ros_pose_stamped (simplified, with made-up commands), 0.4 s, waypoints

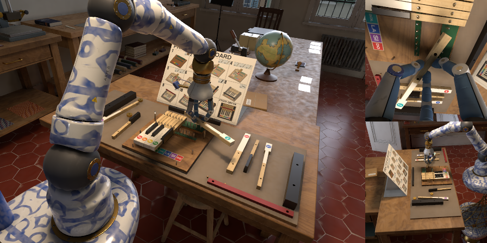R 524 -90 116, -1 0 -100, 92 -38 -1, 17, tips 0 -12 147, 16 10 147, -15 11 147. Base. Camera -172 -371 585, 75 37 -55, 47 -88 5
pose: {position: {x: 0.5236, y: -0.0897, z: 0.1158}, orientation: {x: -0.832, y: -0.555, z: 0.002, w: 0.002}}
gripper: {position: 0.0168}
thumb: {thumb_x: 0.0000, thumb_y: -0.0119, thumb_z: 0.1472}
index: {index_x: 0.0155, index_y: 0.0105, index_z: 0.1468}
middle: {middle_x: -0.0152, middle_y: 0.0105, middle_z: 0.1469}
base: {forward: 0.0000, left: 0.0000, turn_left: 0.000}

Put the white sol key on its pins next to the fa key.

pose: {position: {x: 0.5266, y: -0.0474, z: 0.1154}, orientation: {x: -0.976, y: -0.218, z: 0.002, w: 0.003}}
gripper: {position: 0.0021}
thumb: {thumb_x: 0.0000, thumb_y: 0.0069, thumb_z: 0.1366}
index: {index_x: 0.0094, index_y: -0.0036, index_z: 0.1414}
middle: {middle_x: -0.0097, middle_y: -0.0030, middle_z: 0.1417}
base: {forward: 0.0000, left: 0.0001, turn_left: 0.000}
